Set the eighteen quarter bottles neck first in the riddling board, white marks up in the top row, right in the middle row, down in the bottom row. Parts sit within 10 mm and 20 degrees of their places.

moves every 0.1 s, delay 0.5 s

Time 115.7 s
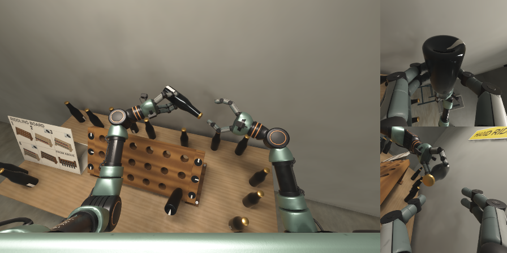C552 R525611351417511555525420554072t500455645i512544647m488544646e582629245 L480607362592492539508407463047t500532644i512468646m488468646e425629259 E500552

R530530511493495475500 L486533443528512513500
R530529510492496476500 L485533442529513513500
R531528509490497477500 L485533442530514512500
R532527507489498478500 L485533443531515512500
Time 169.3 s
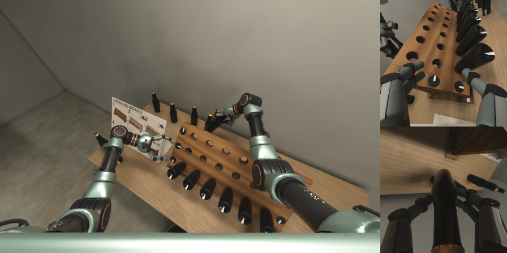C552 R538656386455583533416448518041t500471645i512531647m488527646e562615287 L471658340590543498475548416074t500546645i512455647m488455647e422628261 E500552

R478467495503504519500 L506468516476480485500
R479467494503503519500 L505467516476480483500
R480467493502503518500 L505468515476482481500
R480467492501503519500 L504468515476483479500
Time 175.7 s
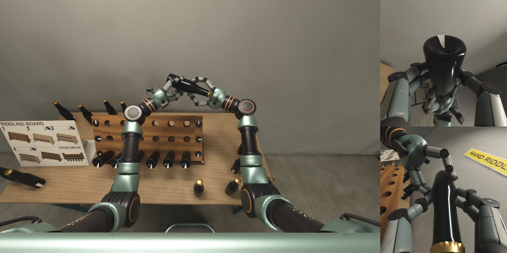C552 R501599378413493549532416544041t500471645i512531647m488527646e552625272 L488596382574485566504404473047t500532645i512468647m488467647e444627266 E500552

R541511481500500495500t500488500i500512500m500514500 L478497505504501504500
R539520480499499487500t500487500m500514500 L484505496510502512500
R530526481498498479500t500489500 L495515485516503521500
R524530482497498475500m500506500 L503520478521505525500
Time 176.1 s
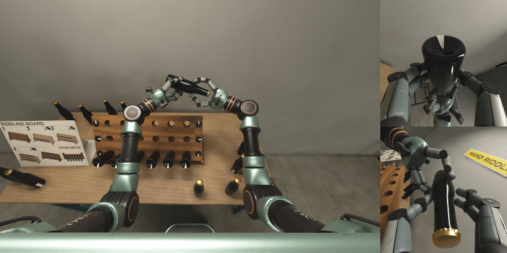C552 R506599376413492549532416544045t500469645i512533647m488529646e557626270 L485596383574485566504404473046t500531645i512468647m488467647e442627267 E500552

R520530484496498476500 L506522477522506525500
R518529485495499477500 L508521476522507524500
R518528485494499477500 L509522475522508524500
R518527485493500478500 L509522475522509523500
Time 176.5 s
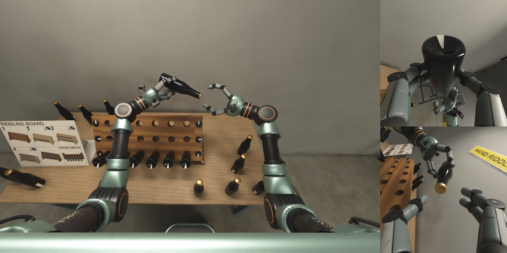C552 R521607368413509548516413546070t500456645i512544647m488542646e573627264 L479599382578490562520410460046t500531645i512468647m488467647e433626268 E500552

R519528485491502479500 L509523474523509522500
R520528484490503480500 L509523473524511521500
R520526483490504482500 L508522473523512520500
R521526483489505482500 L508522473524513520500
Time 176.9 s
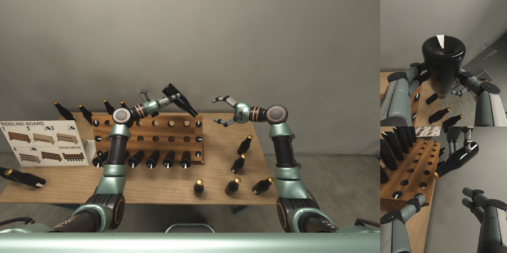C552 R530623362422545544482417553074t500454645i512545647m488545646e579626262 L483611371586503551544444430046t500531645i512468647m488467647e433628264 E500552

R522525482488506483500 L508523472525513519500
R523524481488507484500 L507523472524514518500
R524524480488508484500 L507524472524515517500
R524524479488510484500 L507524472525516517500
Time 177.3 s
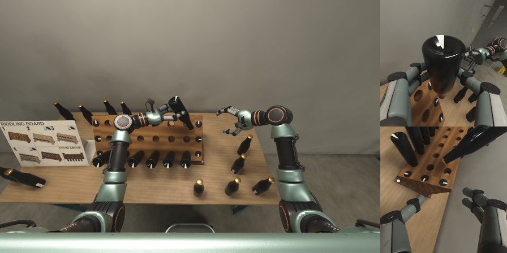C552 R538634356438568540465431564074t500454645i512545647m488545646e579627260 L486620361590514541543481412046t500531645i512468647m488467647e433630259 E500552

R524523479488511485500 L506525473525517516500
R525522478488512485500 L504526474525517516500
R524520479488512485500 L503525477524516515500
R521518481490511487500 L502523482522515513500
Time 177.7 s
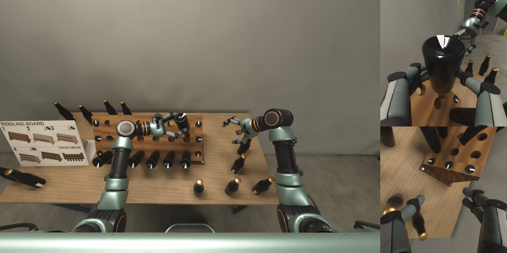C552 R549646348460586531458453578074t500454645i512545647m488545646e577628258 L490632349592526530524524406046t500531645i512468647m488467646e436632254 E500552

R518515483492510488500 L501522486520513512500
R514512487494508491500 L500518490515510510500
R510508490496505494500 L500512493511507508500
R506504494498503496500 L500506496507504504500
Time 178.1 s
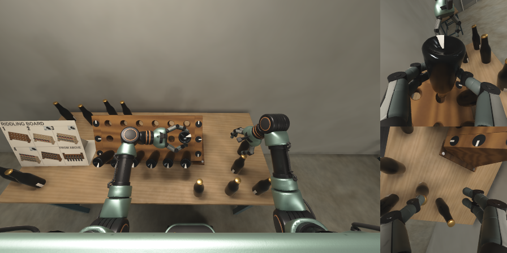C552 R560656340485597520465476591074t500454645i512545647m488545646e573630255 L492644339590539520493558419046t500531645i512468647m488467646e439633249 E500552

hold
hold
hold
hold
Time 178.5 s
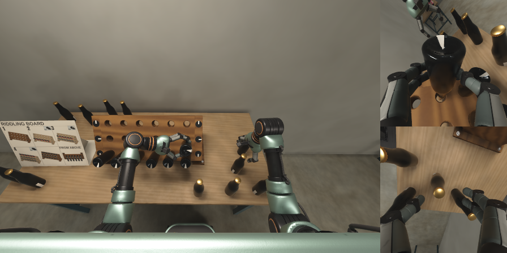C552 R567661334499599511474489596074t500454645i512545647m488545646e570631253 L492652335586548516472572437046t500531645i512468647m488467646e442633246 E500552

L499497499
R499499499 L499497500
hold
L499498499
hold
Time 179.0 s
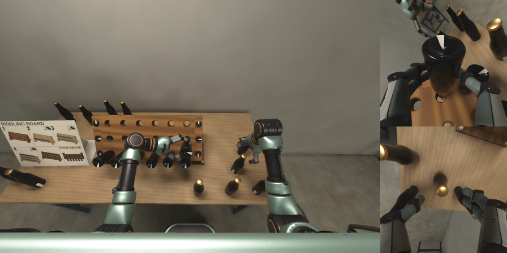C552 R567662334501599511475490596074t500454645i512545647m488545646e570631253 L492653334586548516470573439046t500531645i512468647m488467646e442633246 E500552

hold
R500509499498500500500 L498501503501500500500
R500521500497500500500 L498505507
R500531500496500501500 L498510513501500500500
R500537499496500501500 L499513517
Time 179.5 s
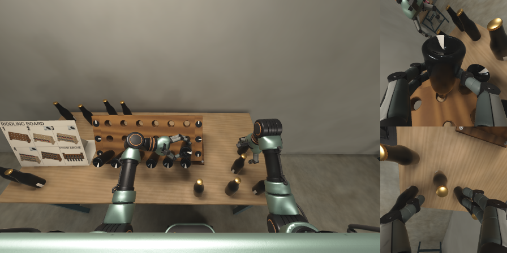C552 R567662334501599511475490596074t500454645i512545647m488545646e569631253 L492653335586548516471573439046t500531645i512468647m488467646e442633246 E500552

R500539499496500500500 L499516521
R500536499496500500500t500505500i500496500m500496500 L500517522
R499528499t500513500i500488500m500488500 L499516520
R499519499498500500500m500488500 L499513516501500500500
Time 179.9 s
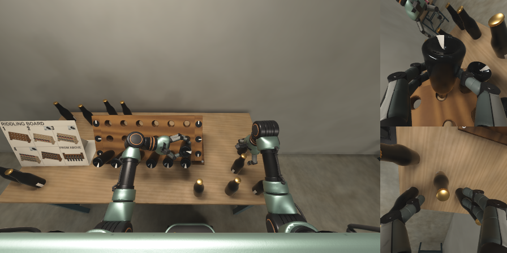C552 R567672334500600506475494597074t500454645i512545647m488545646e568631253 L492656339586548516470574439046t500531645i512468647m488467646e441633249 E500552

R500512498t500512500i500488500m500488500 L499509511
R500505499t500511500i500488500m500488500 L500504506
Rt500508500i500492500m500492500 L499500502
R500500499t500508498i500495498m500496499 Lt500475492i500522494m500522495
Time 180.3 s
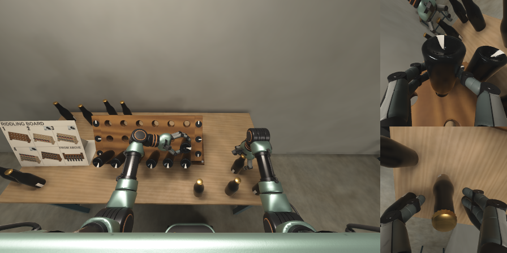C552 R567685334500600501475499597065t500459645i512541647m488541647e567631253 L492663347586548516470574439046t500531645i512468647m488467646e440631258 E500552

Rt500520493i500486495m500486495 L498499500t500491498i500508499m500508499
R500499499t500531487i500476492m500477492 L495497500t500501500i500499500m500499500
R499488500500500501500i500476492m500477492 L487493498t500501500i500498500m500498500
R497474501501502502500t500532487i500473492m500474492 L477488496t500502500i500496500m500496500
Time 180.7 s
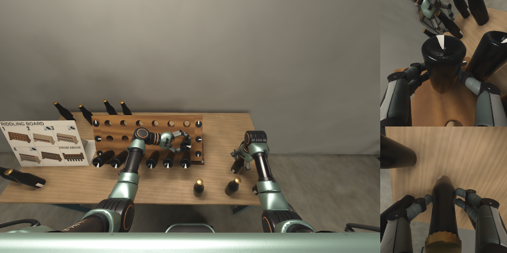C552 R567689334500600500475500597045t500469646i512530647m488530647e566631255 L492666351587547516471574440046t500531645i512468647m488467646e440629263 E500552

R489461507504510505500 L469481494498498499500t500502500i500496500m500495500
R480454511506518510500 L467476494495496497500t500511500i500488500m500488500
R474453514508524515500 L474473498489492494500i500490500m500491500
R472457515507526518500 L484473504484489491500
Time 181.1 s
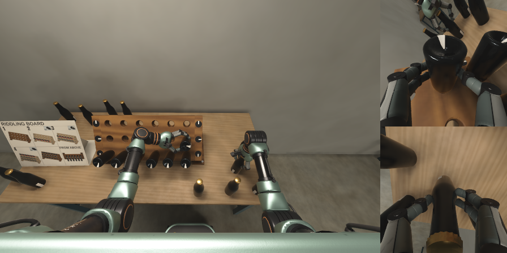C552 R567688334499600499475501597042t500471645i512530646m488529646e566631254 L490665351587547516471574440052t500535646i512466647m488466647e438629262 E500552

R471459516506527520500 L492473508480487488500i500497499
R471460515504526521500 L497474508478486486500
R471461513502526522500 L499474507477486484500
R470460512501526524500 L500473507476486483500
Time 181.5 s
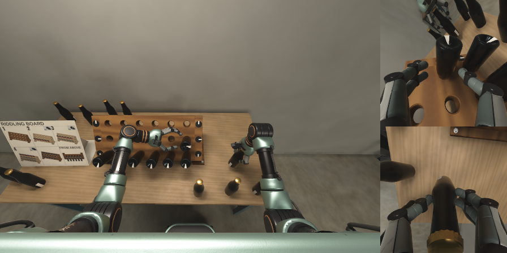C552 R560671338487599508498491600041t500471645i512529647m488529646e569631256 L478656350587545518478570433068t500543646i512458647m488457647e429630260 E500552

R471461511499524524500 L500475507476488483500
R472463511498523525500 L501476507475489483500
R474464512496522526500 L501476507475490482500
R475465512495521527500 L502476507476491482500
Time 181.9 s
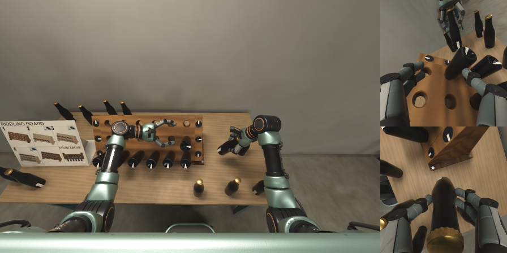C552 R547654345465591524539491591041t500471645i512529647m488529646e570630257 L476645354591534523505547412073t500546645i512455646m488455647e425629260 E500552

R476465511494520527500 L502477506477493482500
R476466509492519528500 L502477505477494482500
R478467508491517528500 L501478504478495483500
R480467508490516529500 L501478505478496483500
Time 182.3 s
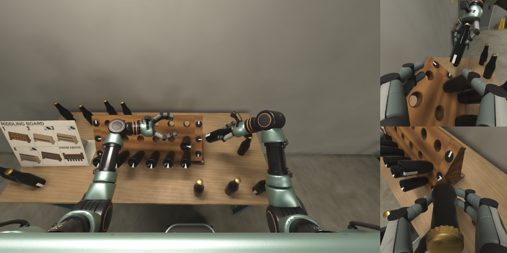C552 R534639351445575536567514572041t500471645i512529647m488529646e570630258 L476634358593521529528508404073t500546645i512455646m488455647e424628261 E500552

R482469508489514530500 L502478505479497482500
R482470507488512530500 L502478504480497483500
R484470506487511529500 L502478504481498483500
R485470505486510529500 L503478504482500483500
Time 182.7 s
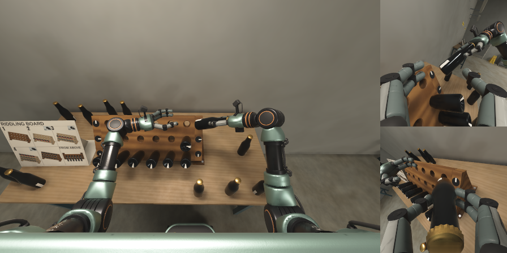C552 R524625356431555546572550549041t500471645i512529647m488529646e568630259 L477625361594507533533468411073t500546645i512455646m488455647e424628262 E500552

R486471505486508530500 L504477503483501483500
R487471504486506530500 L504475503484501483500
R488471504485505530500 L505473503486502483500
R490472503484504530500 L506472503487502484500
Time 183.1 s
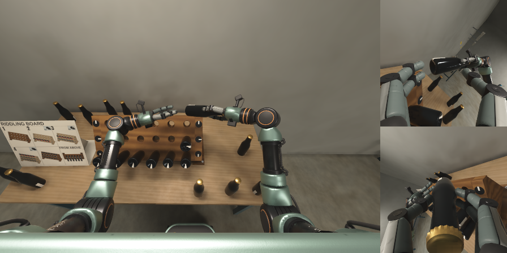C552 R516612360421532552550583524041t500471645i512529647m488529646e564630259 L478615363593494537524435428073t500546645i512455646m488455647e425628262 E500552

R491476502486502527500 L507473502490503486500
R493479501488501524500 L507475501492503487500
R495483501491500519500 L505480500494502490500
R497487500494500513500 L503485499497502493500
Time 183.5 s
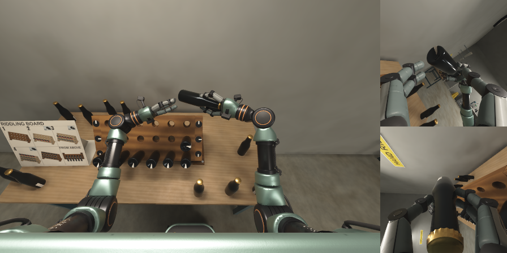C552 R510599363418509556511599500041t500471645i512529647m488529646e559630259 L479605365590479538504416445073t500546645i512455646m488455647e428628264 E500552

R498492499497500508500 L502491499499501496500
hold
hold
L500499498
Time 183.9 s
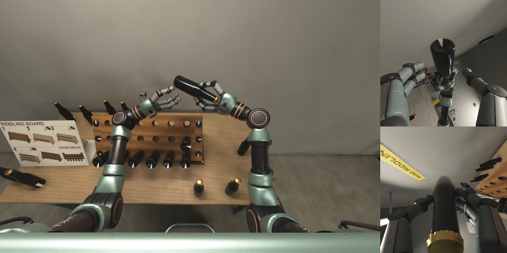C552 R507591364419491557476595481041t500471645i512530647m488529646e554630259 L482595367587468538486411457073t500546645i512455646m488455647e432628266 E500552

hold
hold
L501499498
R501497498 L501500498
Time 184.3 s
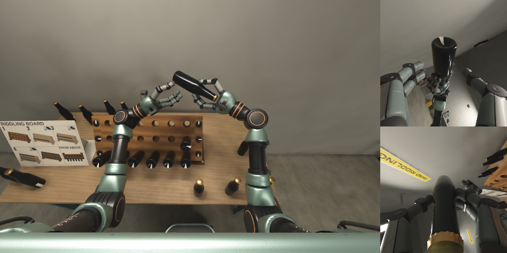C552 R507589365419488558470593478041t500471645i512530647m488529646e553630258 L482593367586465537482411458073t500546645i512455646m488455647e433627266 E500552

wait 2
R500498498
hold
L505496500
R499497498501501500500 L515493504
R499497498502501499500 L522490507
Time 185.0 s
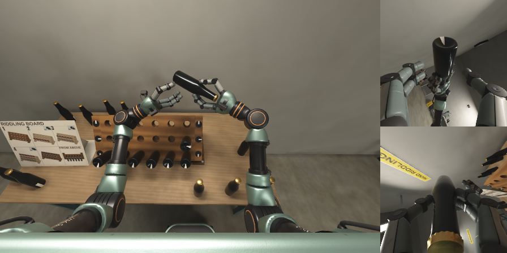C552 R507589364419488558470593478041t500471645i512530647m488529646e554630259 L482593367586465537482411458073t500546645i512455646m488455647e433627266 E500552

R501497498502501499500 L525489509
R501497498502501499500 L522489508t500491500i500509500m500508500
Rt500531488i500473491 L516492505499500500500t500488500i500512500m500512500
L509495502t500488500i500512500m500512500
L505497500t500488500i500512500m500512500
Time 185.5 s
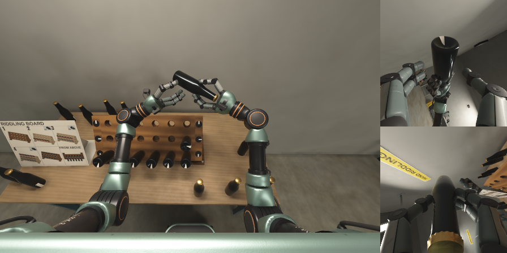C552 R507589364420488558471593479041t500471645i512530647m488529646e553631258 L488591369586465537482411458073t500546645i512455646m488455647e438627269 E500552

L503498500t500501500i500512500m500512500
Lt500499500i500501500m500501500
Lt500485496i500507498m500508498
Lt500470491i500514496m500516495
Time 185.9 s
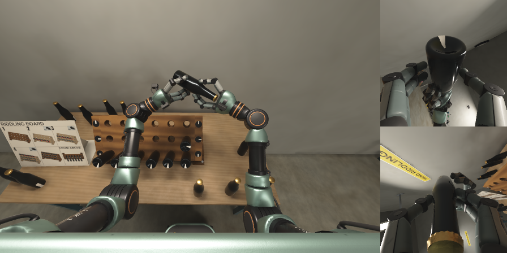C552 R507589364420488559472594480041t500471645i512530647m488529646e552631258 L495588372586465538482411459054t500536645i512465646m488465647e443625272 E500552

R500499498t500516496i500485497m500487497 Lt500464486i500523493m500525492
R501499497t500499500i500499500m500499500 L500498498t500466487i500524493
R507499493t500498500i500501500m500501500 L497498500t500466487i500526492m500527492
R516500486t500498500i500503500m500503500 L492497504
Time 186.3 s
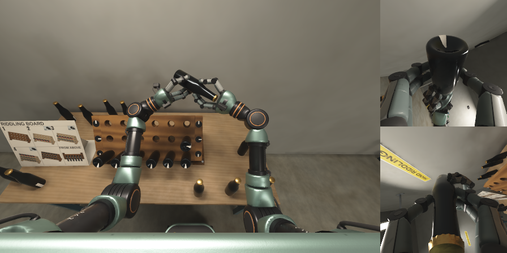C552 R507588364420488559472594481041t500471645i512530647m488529646e553631258 L496588372586466538482411459050t500535646i512469647m488468647e444625272 E500552

R525505480500500499500t500496500i500503500m500504500 L485496509502500500500
R534509476500500497500t500492500i500508500m500508500 L479496512503499502500
R535517482501500489500t500486501i500513500m500513500 L478504506509498507500
R531529494501499478500 L482514495518496514500
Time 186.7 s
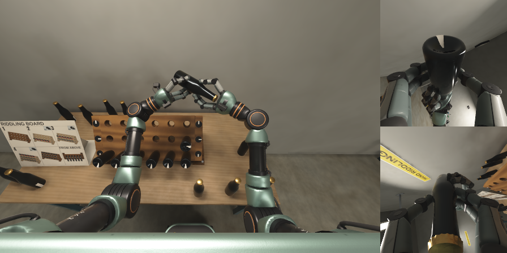C552 R508588363420488559471594481043t500470645i512531647m488530647e554631257 L495588373586466538482410459047t500532645i512468646m488468647e444625272 E500552

R527537505501498472500t500492500 L486522487525495519500
R524538511500498471500 L489524482527495521500
R523537513499498471500t500498500 L490526479528496522500
R523535512497497473500 L491526478528498521500
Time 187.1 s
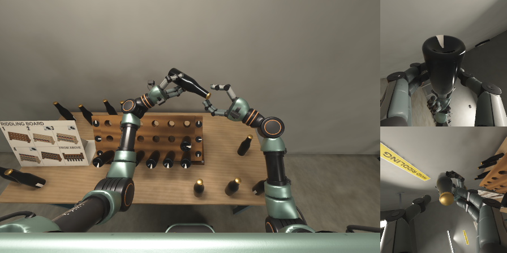C552 R521593356420494559478596481058t500462645i512538647m488537647e574631249 L487588377587468537487413453047t500532645i512468646m488467647e437622277 E500552

R525535511495497475500 L492526477528499521500
R527534510494498477500 L493526477528501520500
R529533510493498477500 L494527476529502521500
R529532509491498478500 L493527477528503520500
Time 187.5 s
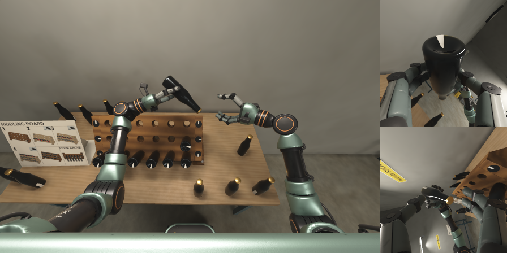C552 R532610359422526557519596481073t500455645i512545647m488544647e585627254 L482600370593482533515437424047t500532645i512468646m488467647e430624272 E500552

R530532507489498479500 L492527476528505520500
R531532505488499480500 L492528475528507520500
R532531503487500480500 L492528474528508520500
R534531502486501480500 L492530473528509520500
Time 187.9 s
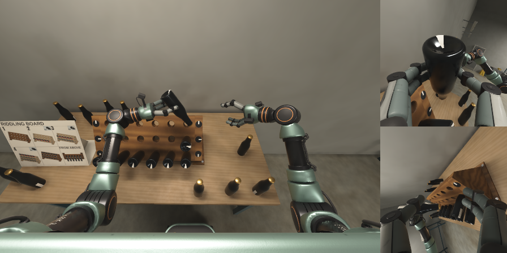C552 R543626365434556550551582475074t500454646i512545647m488545647e586624262 L479612361596498528527479406047t500532645i512468646m488467647e425627266 E500552

R535531499484501479500 L492532472527511519500
R537531497483502479500 L491535471526513519500
R537530496483502479500 L490536473525513519500
R533526494484502481500 L491534477522511517500
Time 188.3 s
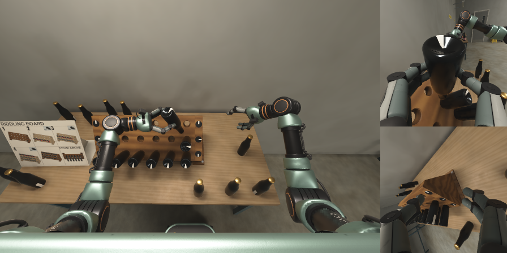C552 R557641367454581537573558464074t500454646i512545647m488545647e584621271 L476625351596516523518527405047t500532645i512468646m488468647e421629258 E500552

R526520493486501483500 L493530482518509515500
R520514493490501487500 L494524487513507512500
R512508495494500492500 L496514493509505508500
R505503497498500496500 L498505496
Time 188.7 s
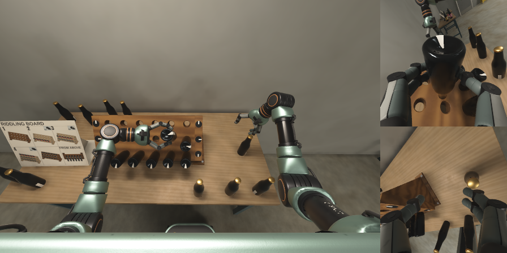C552 R574655367480597516585525453074t500454646i512545647m488545647e579617280 L472641340592535517491562422047t500532645i512469646m488468647e418630250 E500552

R501499498
hold
hold
hold
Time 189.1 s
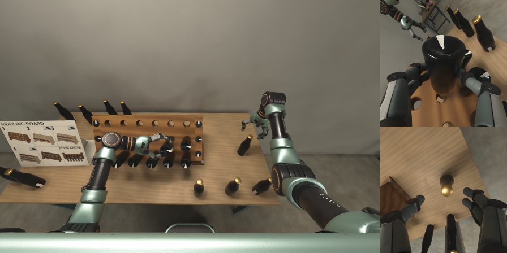C552 R583662364499600500587501450074t500454646i512545647m488545647e576614285 L470652334586548516471573438047t500532645i512469646m488468647e418631245 E500552

hold
L499497500
hold
hold
hold
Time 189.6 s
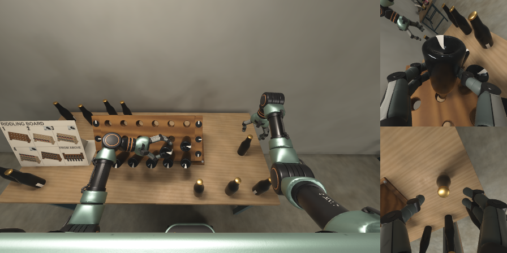C552 R583662364500600500587500450074t500454646i512545647m488545647e575614285 L470653334586548516471573438047t500532645i512469646m488468647e418631245 E500552

R499510498 L500501503502501499500
R499522498 L500505507503502499500
R499532498 L500509513
R500536499 L500513517
R500539499 L499516521
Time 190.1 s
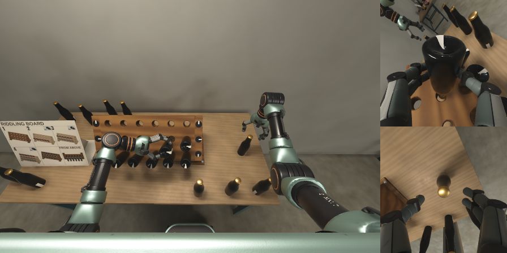C552 R583662364500600500587500450074t500454646i512545647m488545647e575614285 L470652335586548516471573438047t500532645i512469646m488468647e418631246 E500552

R500537499t500504500i500496500m500496500 L499518522
R500529499t500512500i500489500m500488500 L500517521
R500520498500501500500i500489500m500488500 L500514517
R500511498t500512500i500488500m500488500 L500509512
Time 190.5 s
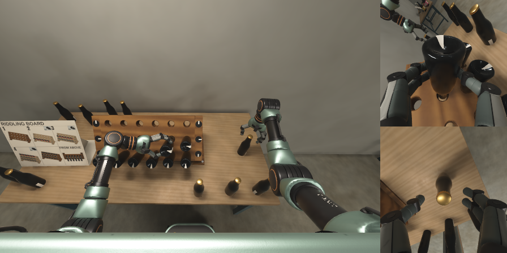C552 R583674364500600500587500450074t500454646i512545647m488545647e574615284 L470657340587547515470575441047t500532645i512469646m488468647e420630251 E500552

R500505498t500512500i500488500m500488500 L499505507
Rt500512500i500487500m500489500
Rt500508498i500494499m500495499 Lt500475492i500520494m500521494
Rt500521492i500486495m500486495 L498499501t500491499i500507499m500508499
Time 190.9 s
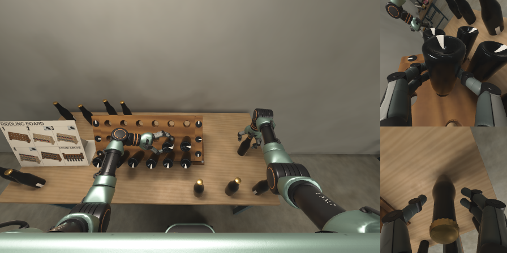C552 R583688363500600499586500449057t500462646i512537647m488536647e572614286 L470665349587547515470575440047t500532645i512469646m488468647e424628261 E500552

R499499499t500533486i500477492m500477492 L495497500t500501500i500499500m500499500
R499488500500499500500t500533486i500476491m500476492 L487493498t500502500i500498500m500498500
R497474501502498500500t500533486i500473491m500474491 L478488497t500502500i500497500m500496500
R489460508507493503500m500473491 L469479496498498499500t500502500i500496500m500495500
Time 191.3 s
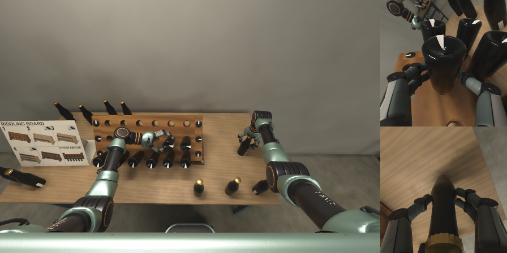C552 R583689364500600500586500449045t500468647i512530648m488529647e572613287 L470666351587547515470575441047t500532645i512468646m488468647e424628264 E500552

R478455513513487507500 L467473496494495498500t500510500i500489500m500489500
R471453518518481509500 L474468503487490496500
R467455519522477509500 L486465510480485493500
R467458519524477508500 L499465513476482489500
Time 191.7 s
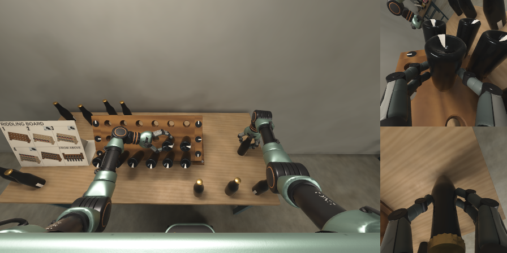C552 R582685364499600500587501450042t500471645i512530647m488529646e572615284 L465664351587547516470575441052t500536645i512466647m488466647e420627262 E500552

R468460516524479507500 L507468513474482487500
R470462511523482505500 L513471511473483486500i500499500
R470462509523483504500 L515473509473484484500
R470463506523485504500 L516475507473485483500
